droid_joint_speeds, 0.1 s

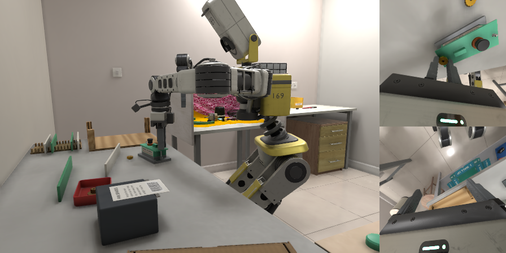R joints 100 52 -76 129 -71 103 -99, 309 -171 915, 0 0 -100, 0 100 0, 110. L joints 94 58 -95 119 -89 88 55, 381 223 806, 0 1 -100, -11 -99 -1, 21. Torso joints 260. Base. Camera 284 1124 1022, 0 -99 -17, -100 0 -2

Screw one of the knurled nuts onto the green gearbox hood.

[0.00, 0.00, 0.00, 0.01, 0.00, 0.00, 0.00, 0.00, -0.07, 0.02, 0.09, -0.03, -0.03, 0.04, -2.14, 1.00, 0.001, 0.000, 0.000, 0.00]
